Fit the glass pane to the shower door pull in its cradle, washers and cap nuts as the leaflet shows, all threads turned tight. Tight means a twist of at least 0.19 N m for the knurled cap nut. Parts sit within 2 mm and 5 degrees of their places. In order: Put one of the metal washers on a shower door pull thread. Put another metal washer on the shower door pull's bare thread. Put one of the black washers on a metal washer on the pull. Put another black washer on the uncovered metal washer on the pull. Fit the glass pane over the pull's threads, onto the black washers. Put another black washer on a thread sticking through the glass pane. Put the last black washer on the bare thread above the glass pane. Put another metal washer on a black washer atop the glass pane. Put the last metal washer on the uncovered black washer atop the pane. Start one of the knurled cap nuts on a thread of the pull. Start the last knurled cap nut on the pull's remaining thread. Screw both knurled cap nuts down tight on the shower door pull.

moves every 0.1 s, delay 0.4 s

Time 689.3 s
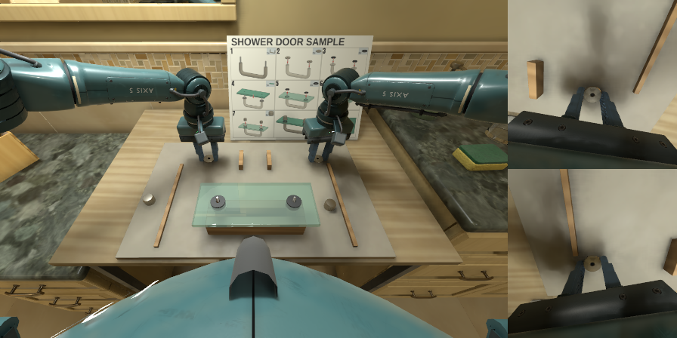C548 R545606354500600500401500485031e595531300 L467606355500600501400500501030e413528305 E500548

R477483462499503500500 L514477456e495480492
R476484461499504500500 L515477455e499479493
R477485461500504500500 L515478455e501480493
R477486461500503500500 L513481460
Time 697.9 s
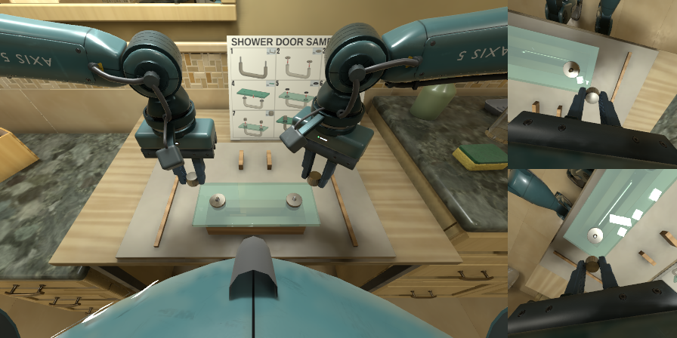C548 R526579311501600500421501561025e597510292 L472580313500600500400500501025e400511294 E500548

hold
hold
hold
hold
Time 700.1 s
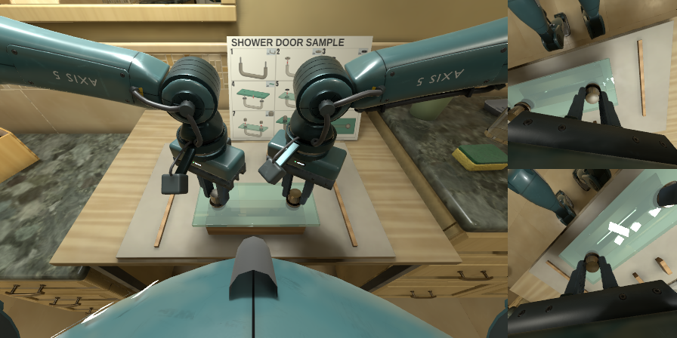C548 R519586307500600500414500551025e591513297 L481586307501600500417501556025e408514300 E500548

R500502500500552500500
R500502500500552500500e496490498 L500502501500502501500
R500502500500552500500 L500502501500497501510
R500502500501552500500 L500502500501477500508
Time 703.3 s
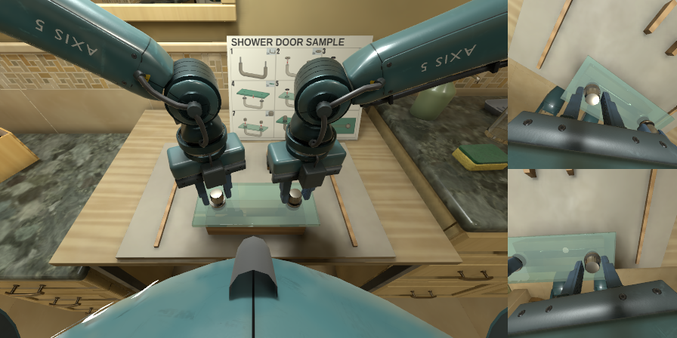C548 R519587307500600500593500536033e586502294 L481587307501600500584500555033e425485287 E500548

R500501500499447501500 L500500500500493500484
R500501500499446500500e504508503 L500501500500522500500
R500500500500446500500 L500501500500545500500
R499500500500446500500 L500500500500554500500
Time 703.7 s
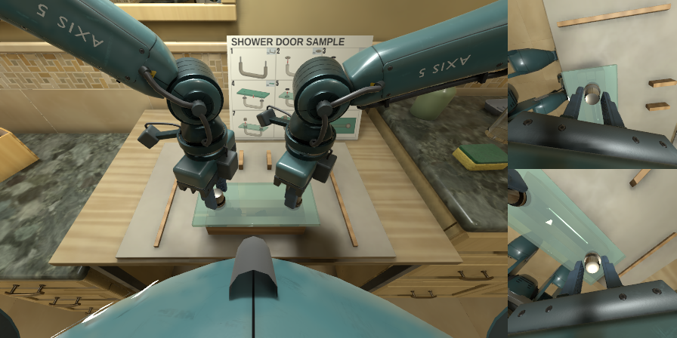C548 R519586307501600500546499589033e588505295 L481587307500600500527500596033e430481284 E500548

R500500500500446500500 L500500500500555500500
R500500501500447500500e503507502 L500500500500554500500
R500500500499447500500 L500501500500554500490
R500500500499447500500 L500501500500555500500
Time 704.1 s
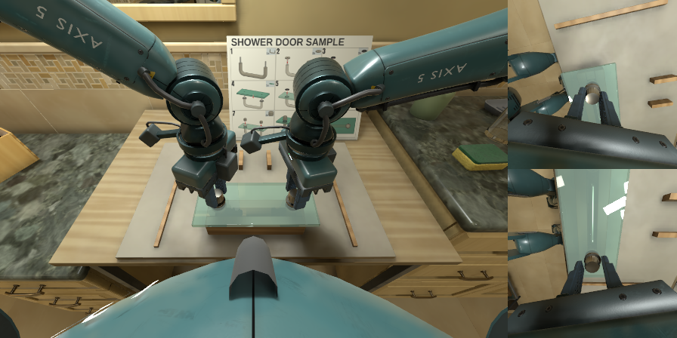C548 R519587307500600500468500595033e590510296 L481587307500600500550500586025e427483286 E500548

R500500500500446500500e503506501 L500501500500555500500
R500501500500446500500 L500501500500555500500
R500500500499446500500 L500500500500555500500
R500500500499446500500e502507501 L500501500500555501500e494512506
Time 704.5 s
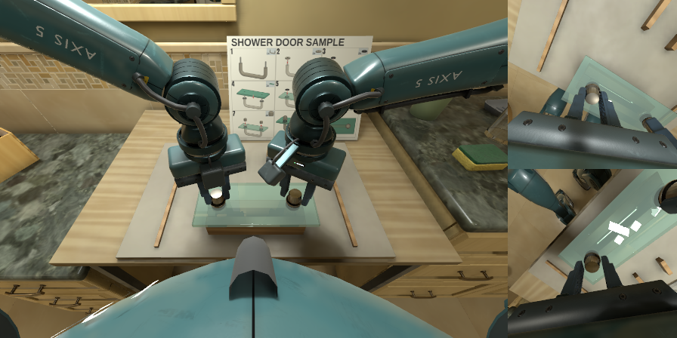C548 R519587307501600500409501541033e591514298 L481587307500600500598499522025e420491291 E500548

R500500500500447500500 L500501500500555501500
R500500500500446500500 L500501500500555500500
R500500500499450500500e502505501 L500501501500551500500e495510504
R500500500500469500500 L500501501500532500500
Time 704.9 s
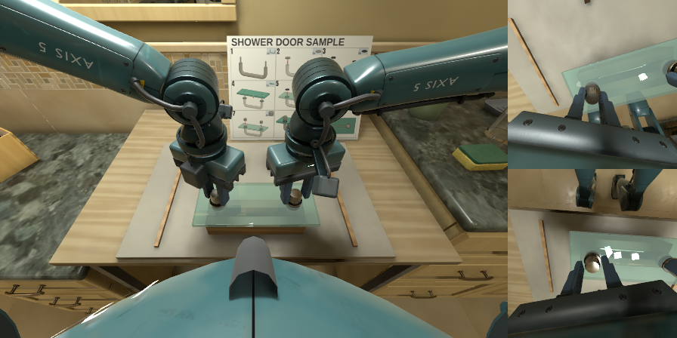C548 R519587307501600500412500453033e592518298 L481587307501600500575499434025e414499295 E500548

R500500500500489500500
hold
hold
L500501500500523500500
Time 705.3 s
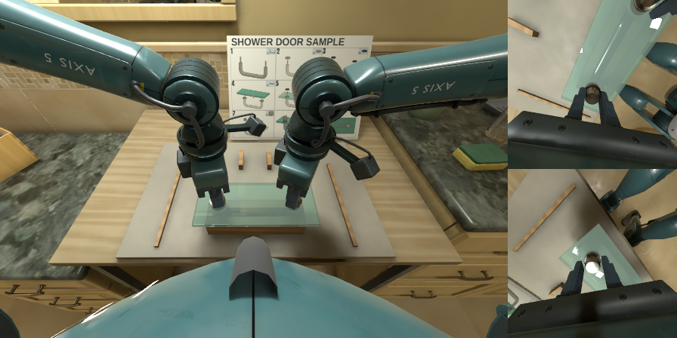C548 R519587307501600500462500408033e592520299 L481587307500600500514500401025e412504297 E500548

R500500500500504500484 L500501500500546500500
R500500500500523500500 L500501500500554500500e496511504
R500500500500543500500 L500501500500555500500
R500500500501551500500 L500501500500555500500e496509503
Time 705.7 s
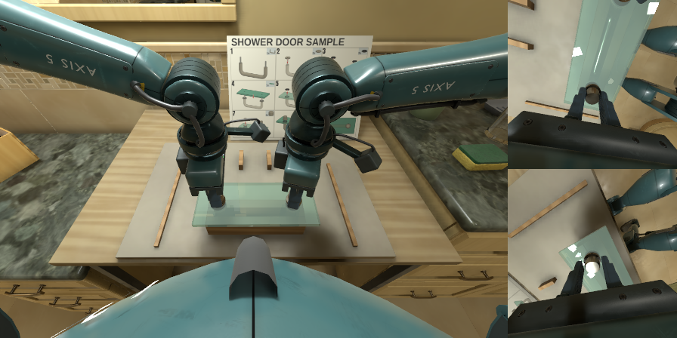C548 R519587307501600500471500404033e592520299 L481587307500600500500500400025e411505297 E500548

R500500500501553500500 L500501500500555500500
R500501501500554500500e499491498 L500501501500555500500e497508502
R500501501500554500490 L500501501500555500500
R500501500501554500500 L500501500500555500500
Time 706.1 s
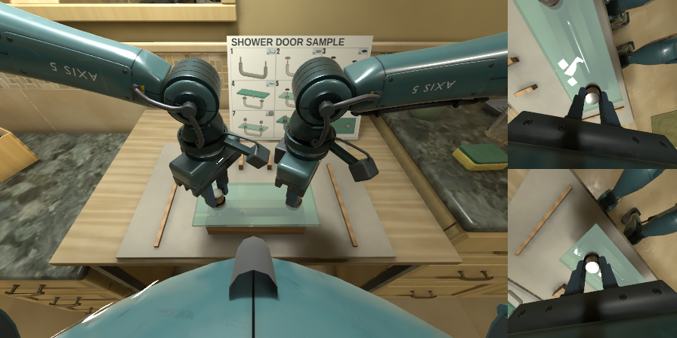C548 R519587307501600500441500419025e592519299 L481587307500600500435500424025e410509299 E500548

R500501500501554500500e498492498 L500501500500555500500e498507502
R500501500501554500500 L500501501500555500500
R500501501501554500500 L500501501500555500500
R500501501500554500500e498491497 L500501501500555500500e499507502
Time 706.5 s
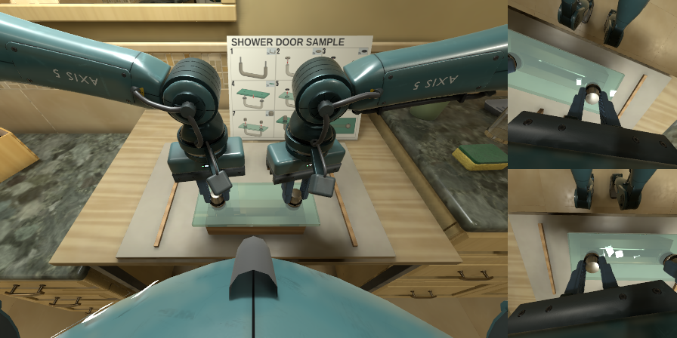C548 R519587307501600500401501486025e591516298 L481587307500600500400500497025e408513300 E500548

R500501501501554500500 L500501501500551500500
R500501500501553500500 L500501500500532500500
R500501500501554500500e497490497 L500501501501508501510
R500501500501554500500 L500501501501478501508
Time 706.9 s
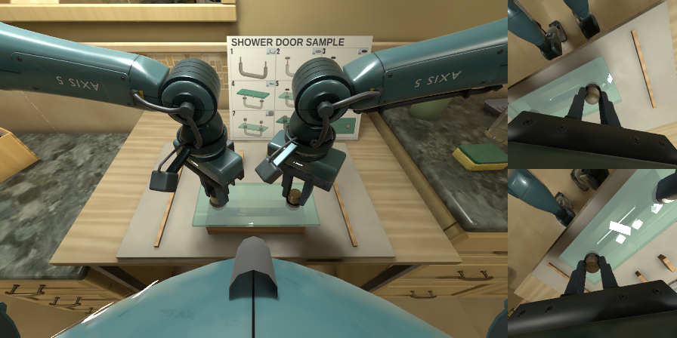C548 R519587307501600500423501563025e590513297 L481587307501600500431501572025e407517301 E500548

R500501501501553500500 L500500500500456500500e501491498
R500501501501554500500 L500500500500447500500
R500501501501554499500e495487496 L500500500500445500500
R500501501501554499500 L500500500500445500500
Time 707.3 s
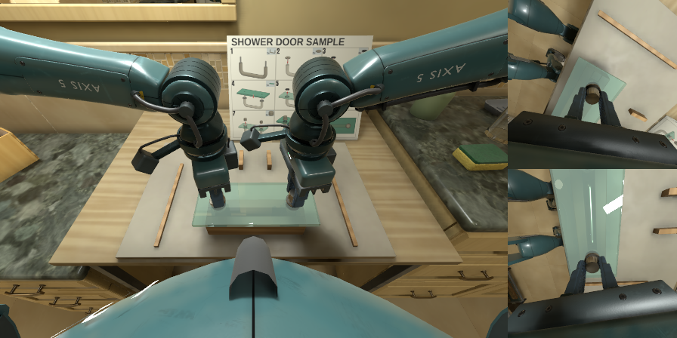C548 R519587307501600500493500600025e589509296 L481587307500600500472500596029e407519301 E500548

R501501501501553499500 L500499500500445500500e502491498
R501501501501553499500 L500500500500445500500
R500501500501554499500 L500500500500445500500e503490497
R500501500501554499500e489484494 L500500500500445500500
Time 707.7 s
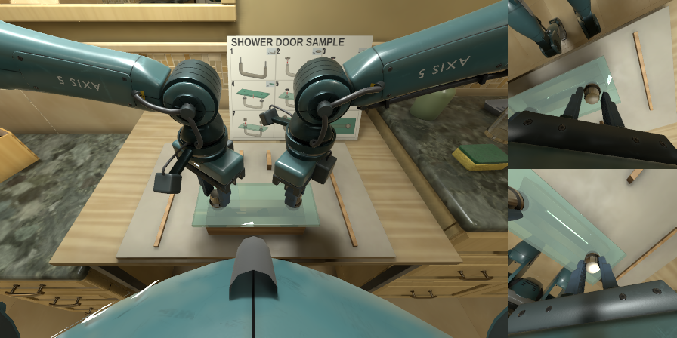C548 R519587307500600499575500566025e587503294 L481587307500600500409500542033e408515300 E500548

R500501500501553499500 L500500500500446500500
R500501500500554499500 L500500500500445500500
R501501500500554499500 L500500500500445500500e504489497
R500501500500554499500 L500500500500445500500
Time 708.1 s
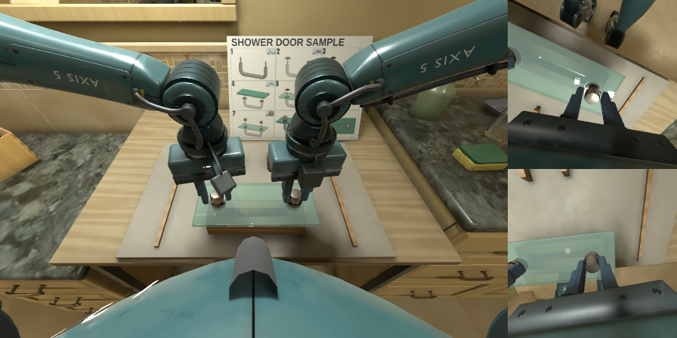C548 R519587307500600500600500501025e585499293 L481587307500600500404500471033e409512299 E500548

R500501500500550499500 L500500500500446500500
R500501500500531499500 L500500500500446500500e506487495
R500501500500507499510 L500500500500445500500
R500501500500479500508e503504502 L500500500500445501500
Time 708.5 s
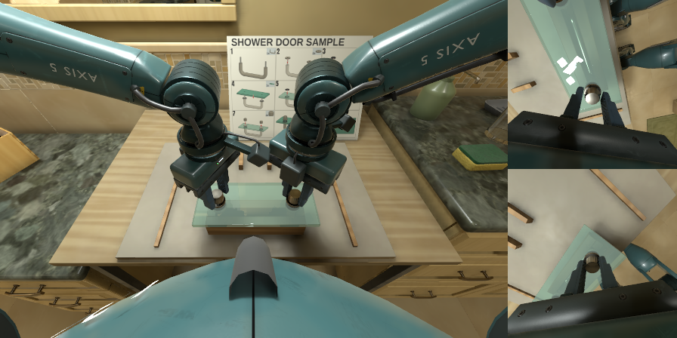C548 R519587307500600500561500421025e579491289 L481587307500600500467500406033e411506298 E500548

R500500500500456500500 L500500500500446501500
R500499500500447500500 L500500501500446500500
R500500500500446500500 L500500500500445500500e509485494
R500500500500447500500 L500500500500445500500
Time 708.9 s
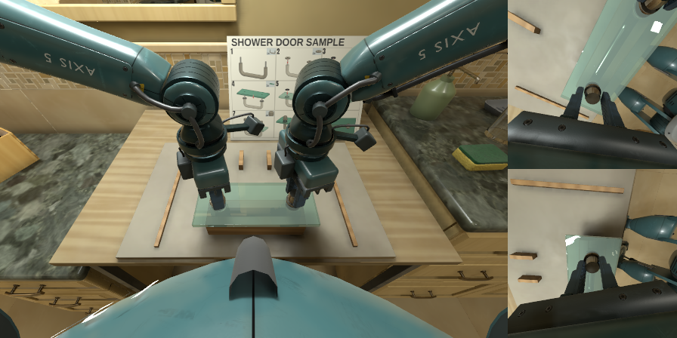C548 R519587307500600500529500404027e577489288 L481587307501600500538500407033e412502296 E500548

R500500500500447500500 L500500500500445501500
R500500500499447500500 L500500500500446501500
R500500501499446500500e507512504 L500500500500445500500e514482490
R500500501500446501500 L500500499500445500500
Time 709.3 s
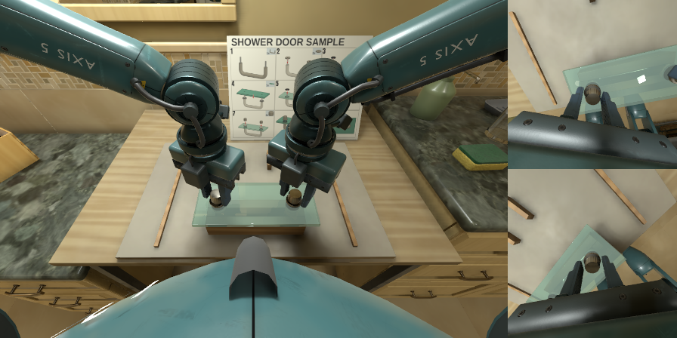C548 R519587307501600500586500448035e582495291 L481587307500600500594499465033e416496294 E500548

R500500500500446501500 L500499500500445501500
R500501500500446500500e505511504 L501500500500445501500
R500501500500447500500 L500500500500450500500
R500500500499447500500 L499500500500469500500
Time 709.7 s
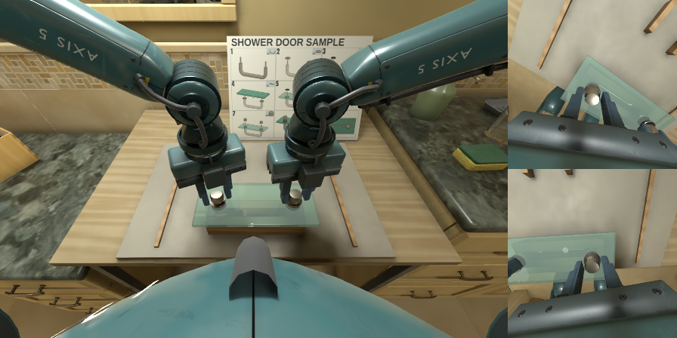C548 R519587307501600500596499526033e585501294 L481587307500600500589500546033e421489290 E500548

R500500500499447500500e504509503 L500500500500493500484
R500500500500446500500 L501500500500521500500
R500500500500446501500 L500500500500544500500
R500500500499447500500e504509502 L500500500500554500500
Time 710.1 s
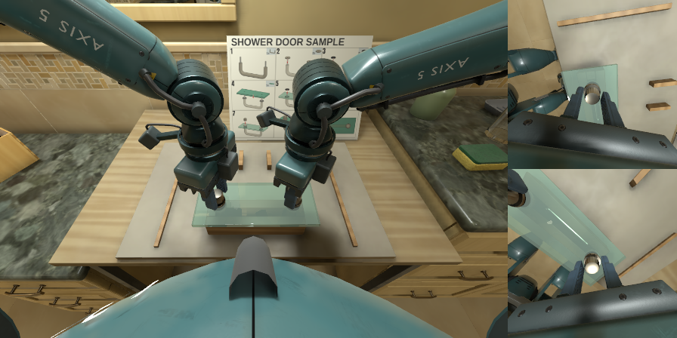C548 R519587307501600501547499588033e588506295 L481587307500600500528500596033e429482285 E500548

R500500500500447500500 L500500500500555500500
R500500500500447500500 L500500500500554499500
R500500500499446500500e502507502 L500500500500554500490
R500500500499446500500 L500500500500555500500
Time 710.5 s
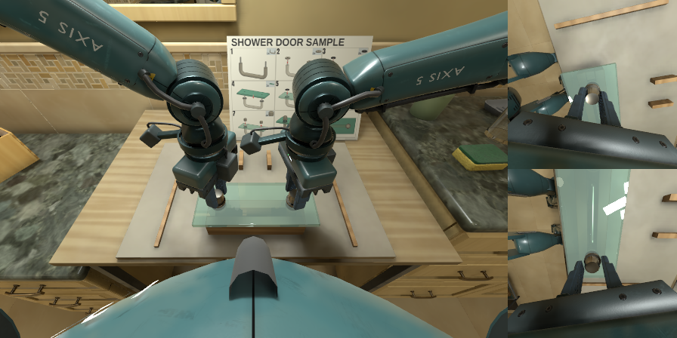C548 R519587307500600500458500591033e590512297 L481587307500600500559500581025e424486288 E500548

R500500500500447500500 L500500500500555500500
R500501500500446500500e502506502 L500500500500555500500e491513507
R500500500499446500500 L500500500500555500500
R500500499499447500500 L500500500500555500500
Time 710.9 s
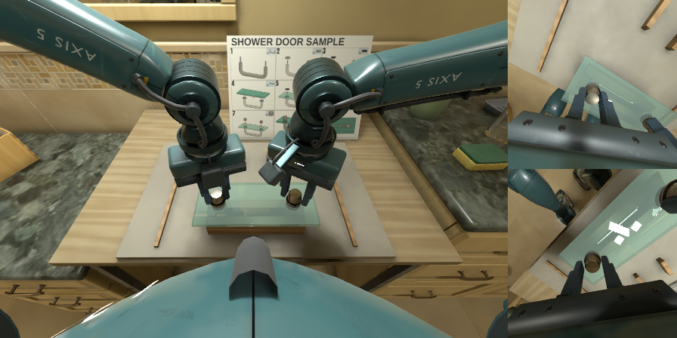C548 R519587307501600500409501541033e591514297 L481587307500600500598500521024e419492292 E500548

R500500500500447500500e502506501 L500500500500555501500
R500500500500446501500 L500500500500555501500e496511504
R500500500500449500500 L500500500500551500500
R500500500500469500500 L500500501500532500500
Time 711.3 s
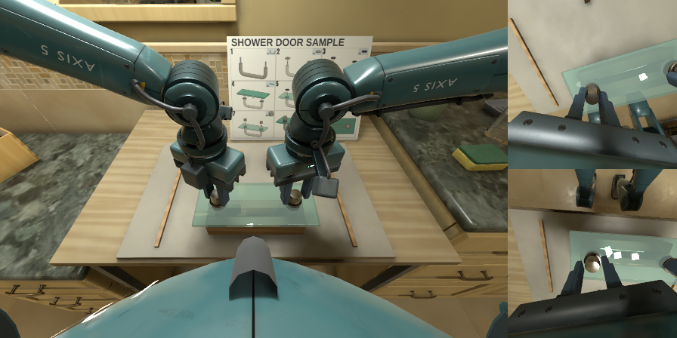C548 R519587307501600500408501462033e592518298 L481587307501600500581499442024e414499295 E500548

R500500500500489500500
hold
hold
L500500500500523500500e499502501
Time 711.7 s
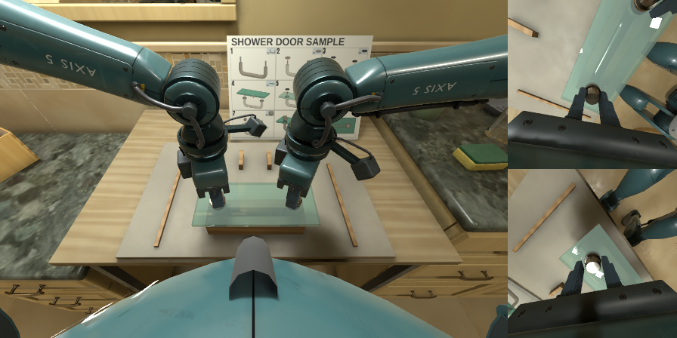C548 R519587307500600500462501407033e593521299 L481587307500600500514500401024e412504297 E500548

R500500500500504500484 L500500500500546500500
R500500500500523500500e498494499 L500500500500554500500
R500500500500543500500 L500500500500555500500
R500500501500553500500 L500500500500555500500e497509503
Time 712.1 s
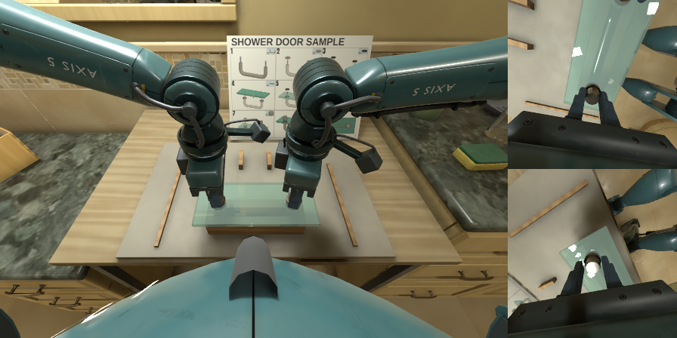C548 R519587307500600501472501404033e593521299 L481587307500600500504500400024e411505297 E500548

R500500501500554500500 L500500500500555500500
R500500501500554500500 L500500500500555500500e497508502
R500500501501554500500e498491498 L500500500500555500500
R500500501501554500500 L500500500500555500500
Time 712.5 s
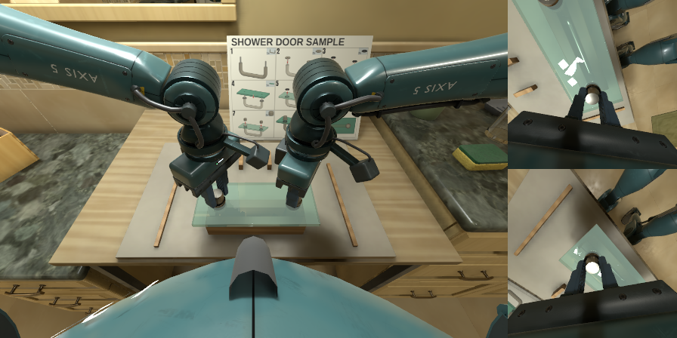C548 R519587307500600500442500419025e592519299 L481587307500600500435500424024e410510299 E500548

R500500501501553500500 L500500501500554500500
R500500501501554500500e498491498 L500500501500555500500e499506501
R501500501501554500500 L500500501500555500500
R501500501501554500500 L500500501501555500500
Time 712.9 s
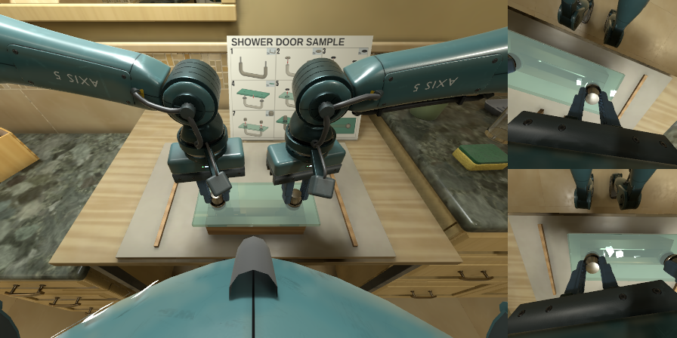C548 R519587306501600500401501487025e592517298 L481587307501600500400501498024e408514300 E500548

R501500501501554500500e498490497 L500500501501551501500e500505502
R501500501501554500500 L500500501501531501500
R501500501501554500500 L500500501501507500510
R501500501501553500500e497489496 L500500501500479500509
